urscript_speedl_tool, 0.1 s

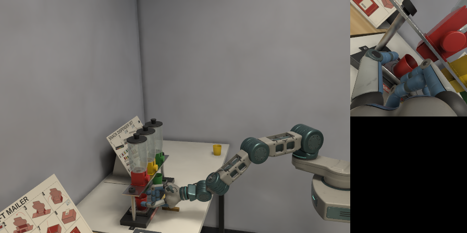R -155 773 1371, -97 19 17, 17 0 99, 75, tips 0 -47 157, -11 0 122, 0 47 158, 24 0 96. Base. Camera 851, -1 28 96, 100 4 0

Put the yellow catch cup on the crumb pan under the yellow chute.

speedl(in_tool([0.000, 0.004, -0.128, 0.00, 0.00, 0.00]), a=5)
rq_move(135)
set_thumb([0.000, 0.000, 0.000])
set_index([0.000, 0.000, 0.000])
set_middle([0.000, 0.000, 0.000])
set_ring([0.000, 0.000, 0.000])
set_base([0.000, 0.000, 0.00])
